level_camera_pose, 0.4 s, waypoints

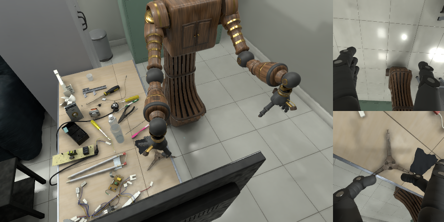R -84 907 464, -8 100 3, -83 -8 56, 47, tips 0 -33 129, 23 98 133, 0 31 130, -23 98 133. L 554 893 691, 0 100 0, -95 0 -33, 126, tips 0 76 145, 23 -74 147, 0 -74 147, -23 -74 147. Camera 1731, -3 78 62, 100 4 0
R479727366492600503417492556047t500500500i500500500m500500500r500500500 L639723423500600500405500467126t500500500i500500500m500500500r500500500

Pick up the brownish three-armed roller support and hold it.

R479736366492600503417492556047i500505495r500505495 L639732423
